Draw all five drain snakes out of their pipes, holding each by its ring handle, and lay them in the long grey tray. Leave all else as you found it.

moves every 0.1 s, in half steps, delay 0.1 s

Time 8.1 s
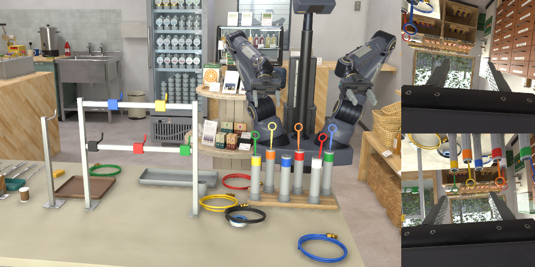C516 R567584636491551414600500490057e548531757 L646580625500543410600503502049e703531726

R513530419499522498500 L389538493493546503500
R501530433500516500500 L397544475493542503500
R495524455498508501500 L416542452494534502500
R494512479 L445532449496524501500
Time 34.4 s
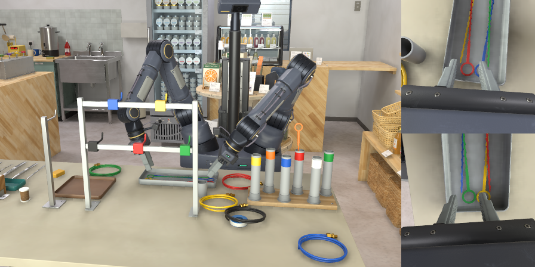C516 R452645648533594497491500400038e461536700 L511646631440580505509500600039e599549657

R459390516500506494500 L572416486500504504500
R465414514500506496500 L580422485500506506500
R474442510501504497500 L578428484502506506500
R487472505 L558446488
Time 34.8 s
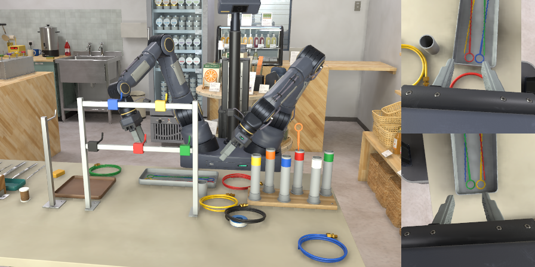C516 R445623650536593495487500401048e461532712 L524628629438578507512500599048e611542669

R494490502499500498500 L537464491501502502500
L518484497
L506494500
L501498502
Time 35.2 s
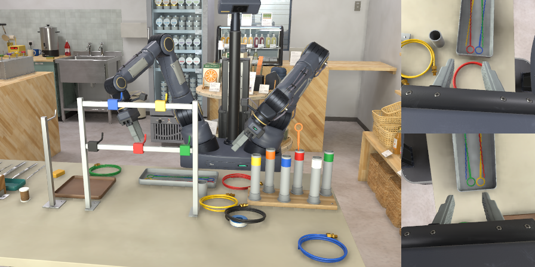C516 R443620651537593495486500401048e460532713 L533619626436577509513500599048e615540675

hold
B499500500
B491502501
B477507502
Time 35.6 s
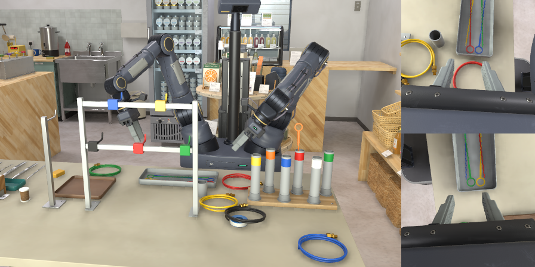C516 R443620651537593495486500401048e460532713 L533619626437577509513500599048e615540676

B463511503
B454514503
B449515503
B453513503
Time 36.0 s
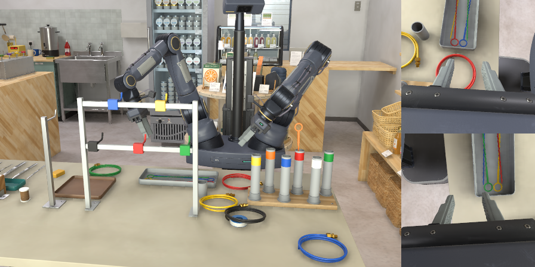C516 R451620667537593495487500401048e467532727 L541619643436577508513500599048e622540690

B462510503
B475507502
hold
hold
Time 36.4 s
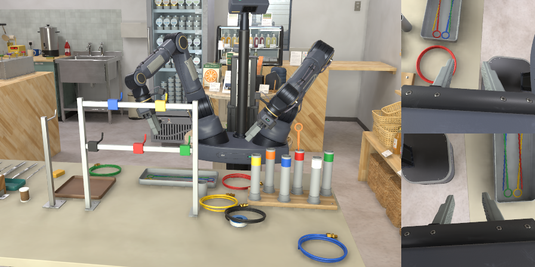C516 R458620680537593495488500401048e474532741 L548619656436577508512500599048e630540706

hold
hold
R502496506
hold
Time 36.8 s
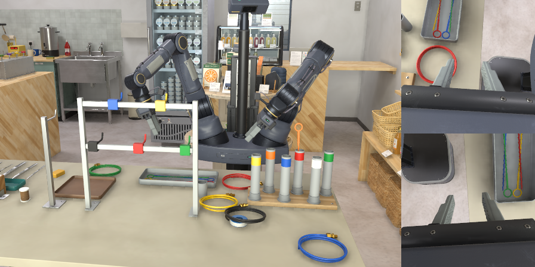C516 R458620679537593495488500401048e474532741 L548619656436577508512500599048e630540706

hold
L508494499493504492500
L517488493485510484500
L528482489475516476500
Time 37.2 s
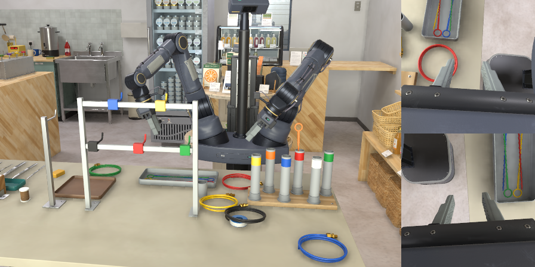C516 R458620679537593495488500401048e474532742 L549619655440579506514503599048e629540707

L536476483468520468500
L540472482463522463500
L543470478462524459500
L543470478462524459500
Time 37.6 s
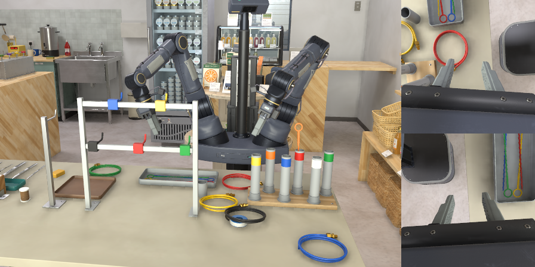C516 R458620679537593495488500401048e474532742 L557614651460592493532521592048e627536713

L543468478462524459500
L543466478463524461500
L540466477463524461500
L540466477463524461500
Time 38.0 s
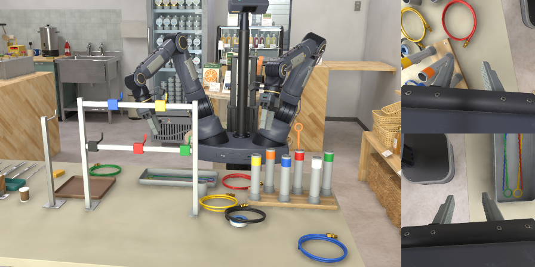C516 R458620679537593495488500401048e474532742 L566607646485595471556532577048e625533719

L540464477460524460500
L540462477460524460500
L540460477461524462500
L537462474463522461500
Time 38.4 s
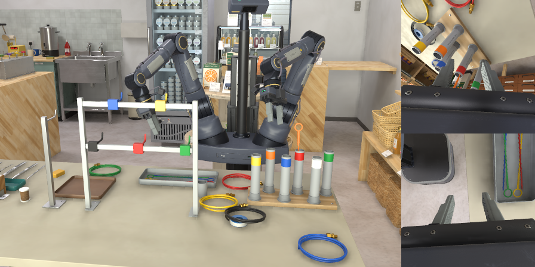C516 R458620679537593495488500401048e474532742 L574599640504584446578532554048e625531726

L538464472462524459500
L535468464463524461500
L533472459461524462500
L531482444461522462500
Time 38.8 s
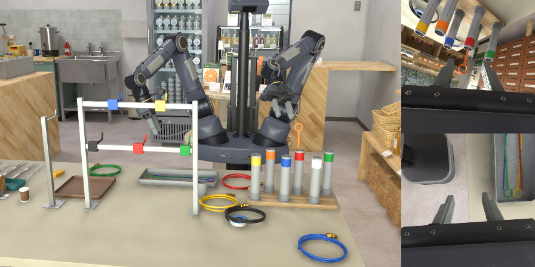C516 R458620679537593495488500401048e474532742 L583591632514559421594517529048e627530731

L528494435464522465500
L518504439474518472500
L511508452482512481500
L505506474
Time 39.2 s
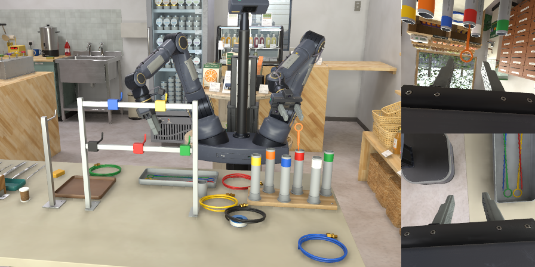C516 R458620679537593495488500401048e474532742 L586591620513540409599502515048e625531726

hold
hold
L501498502
L501500497499500498500
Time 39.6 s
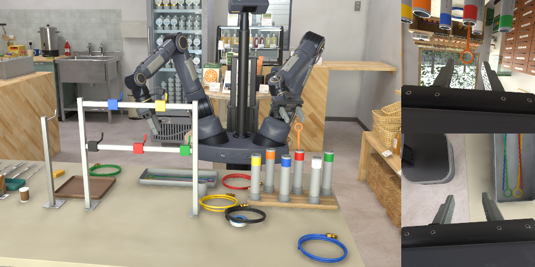C516 R458620679537593495488500401048e474532742 L587592618513538408599500514048e625532723

L503504486
L505510474498500501500
L504512466498500501500
L504512466
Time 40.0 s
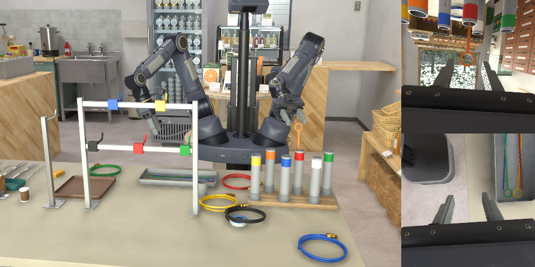C516 R458620679537593495488500401048e474532742 L587594612513537408599500514048e623533718

L504510473
L504508479500500500474
L504502488
L503500497
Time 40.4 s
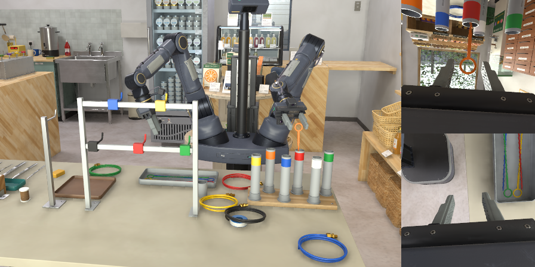C516 R458620679537593495488500401048e474532742 L588596607513537408599500514048e622534714

hold
hold
hold
hold
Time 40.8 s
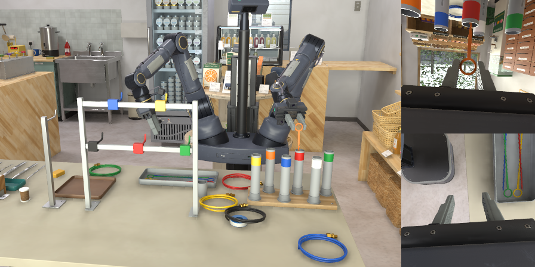C516 R458620679537593495488500401048e474532742 L588596607513537408599500514029e622534714

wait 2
L500478506497500499500
L498452512496500500500
L497428519494500500500
L497412520493500499500
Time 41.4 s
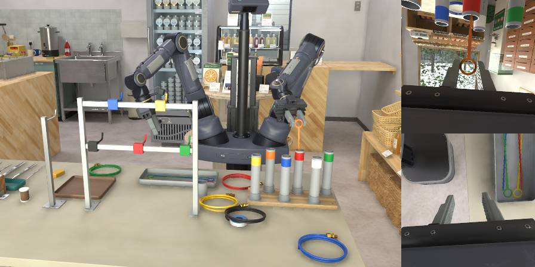C516 R458620679537593495488500401048e474532742 L587589608513535407599500514029e623532719

L498402522493500499500
L498402522494500500500
L498404522494500500500
L496402521494500500500
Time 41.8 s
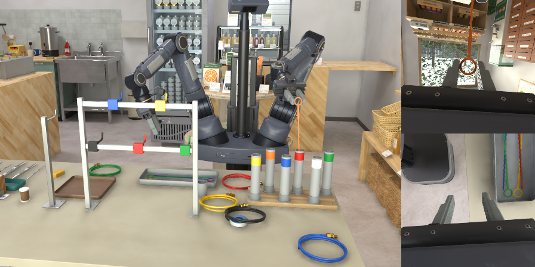C516 R458620679537593495488500401048e474532742 L587569613513530406599500514029e626531729

L484412524500496504500
L471432525508490514500
L451470524521484526500
L439510520532478532500
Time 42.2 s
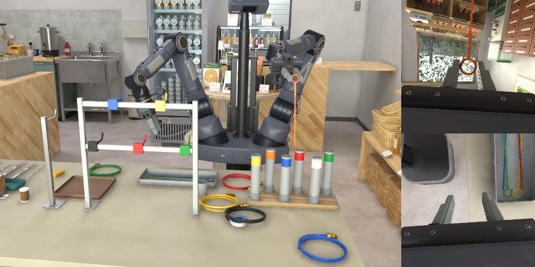C516 R458620679537593495488500401048e474532742 L583553617515532406598505517029e626530731

L432530519537476537500
L432538519537476537500
L439546520537476537500
L443554519537476537500e464516443
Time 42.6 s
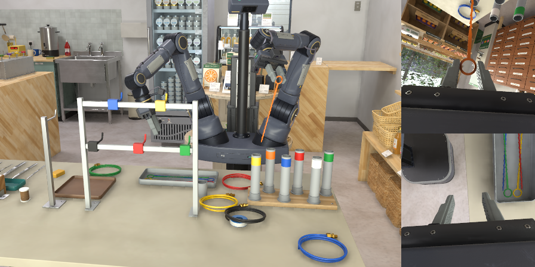C516 R458620679537593495488500401048e474532742 L567559622517563424588524540029e615532716

L448564517537478537500
L453574517537476539500
L454578519537476539500
L454582519537476539500
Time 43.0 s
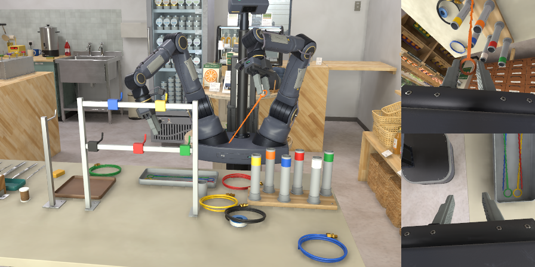C516 R458620679537593495488500401048e474532742 L557572625510582444573532560029e610534708

L453582517537478537500
L453580517537478539500
L453578517537476539500
L453578517537476539500
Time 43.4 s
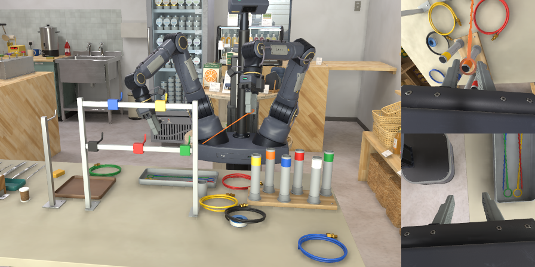C516 R458620679537593495488500401048e474532742 L546590628492595470552530580029e608539700

L451576518537476537500
L452574515537478537500e515540453
L454570514535478538500
L458566513531478535500
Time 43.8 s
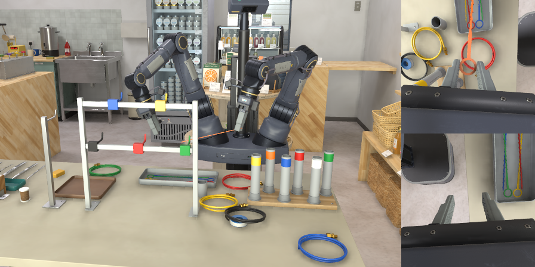C516 R458620679537593495488500401048e474532742 L535607632469595494529516594029e610546691

L466550512526484526500
L479530506516490519500
L491514504508494510500
hold
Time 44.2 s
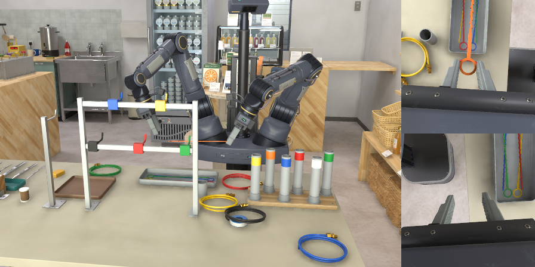C516 R458620679537593495488500401048e474532742 L528618634450587506515501599029e612553684

L501498502
hold
L499502503
L486516503
L470538506499498498500
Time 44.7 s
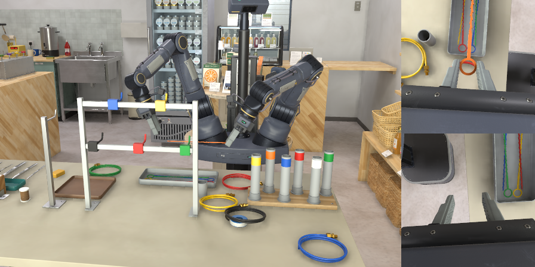C516 R458620679537593495488500401048e474532742 L527619634449586507514500599029e612553683

L449564508499496496500
L433584510499496496500
L433592510499496496500
L443592508499496496500e445544470
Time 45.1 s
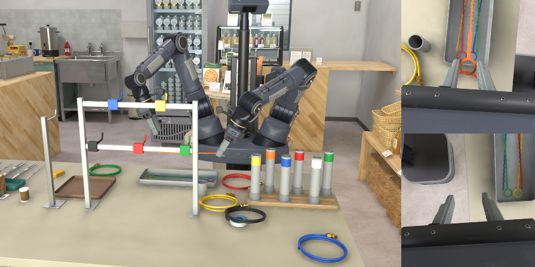C516 R458620679537593495488500401048e474532742 L515635635451587506512500599029e600560677

L468580506e466540475
L489568504499498498500e483534479
L500546500e492524486
L503532501
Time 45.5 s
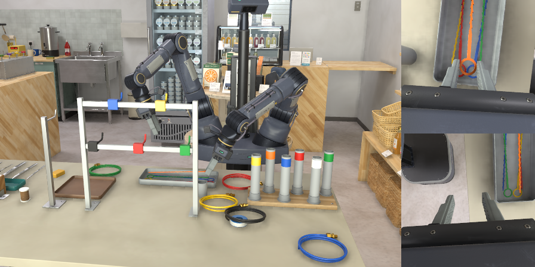C516 R458620679537593495488500401048e474532742 L508651636453588505510500600029e595567673

L503516501
hold
L503498501
hold
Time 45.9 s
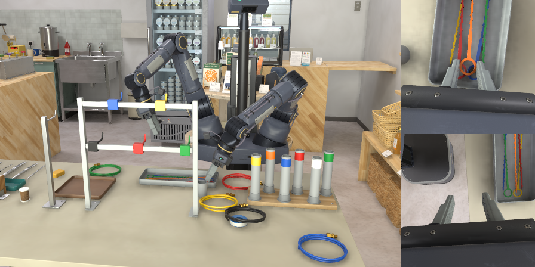C516 R458620679537593495488500401048e474532742 L508655636453588504510500600029e595568672

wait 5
L503498501498500501510
L503498501500500500509
L503498501500500500500
hold
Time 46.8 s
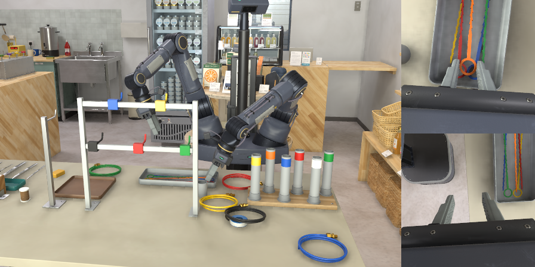C516 R458620679537593495488500401048e474532742 L509655636453588504510500600037e595568672

hold
hold
L501488504
L501472504
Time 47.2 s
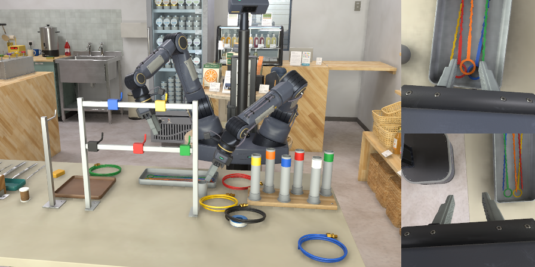C516 R458620679537593495488500401048e474532742 L509654636453588504510501600038e595567673

L501450502500500500540
L503430501500500500540
L503412501500500500540
L501398502500500500532
